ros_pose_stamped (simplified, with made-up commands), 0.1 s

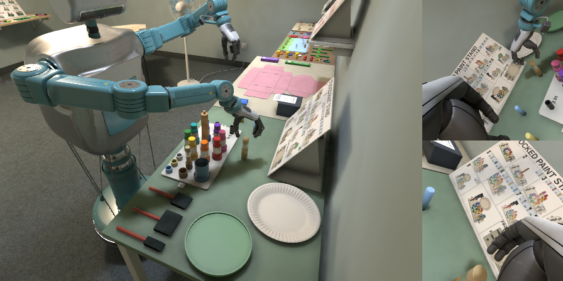R 636 126 887, 1 0 -100, 84 55 1, 51, tips 15 14 124, 21 80 125, 4 80 125. L 448 386 1073, 0 0 -100, -93 38 0, 12, tips 15 -28 124, 15 -66 125, 6 -43 74. Base. Camera 854 -592 1419, -37 71 -61, 89 45 -1
right_pose: {position: {x: 0.6357, y: 0.1256, z: 0.8865}, orientation: {x: 0.477, y: 0.879, z: 0.002, w: 0.002}}
right_gripper: {position: 0.0506}
right_thumb: {thumb_x: 0.0152, thumb_y: 0.0143, thumb_z: 0.1242}
right_index: {index_x: 0.0211, index_y: 0.0800, index_z: 0.1253}
right_middle: {middle_x: 0.0038, middle_y: 0.0798, middle_z: 0.1252}
left_pose: {position: {x: 0.4480, y: 0.3860, z: 1.0732}, orientation: {x: -0.557, y: 0.830, z: -0.001, w: 0.000}}
left_gripper: {position: 0.0121}
left_thumb: {thumb_x: 0.0154, thumb_y: -0.0276, thumb_z: 0.1244}
left_index: {index_x: 0.0153, index_y: -0.0658, index_z: 0.1250}
left_middle: {middle_x: 0.0061, middle_y: -0.0434, middle_z: 0.0740}
base: {forward: 0.0000, left: 0.0000, turn_left: 0.000}

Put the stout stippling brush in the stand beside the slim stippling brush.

right_pose: {position: {x: 0.6348, y: 0.1259, z: 0.8825}, orientation: {x: 0.477, y: 0.879, z: 0.002, w: 0.002}}
right_gripper: {position: 0.0424}
right_thumb: {thumb_x: 0.0152, thumb_y: 0.0183, thumb_z: 0.1242}
right_index: {index_x: 0.0211, index_y: 0.0750, index_z: 0.1253}
right_middle: {middle_x: 0.0038, middle_y: 0.0748, middle_z: 0.1252}
left_pose: {position: {x: 0.4478, y: 0.3859, z: 1.0733}, orientation: {x: -0.557, y: 0.830, z: -0.001, w: 0.001}}
left_gripper: {position: 0.0123}
left_thumb: {thumb_x: 0.0155, thumb_y: -0.0277, thumb_z: 0.1244}
left_index: {index_x: 0.0151, index_y: -0.0662, index_z: 0.1250}
left_middle: {middle_x: 0.0060, middle_y: -0.0432, middle_z: 0.0739}
base: {forward: 0.0003, left: 0.0000, turn_left: 0.000}
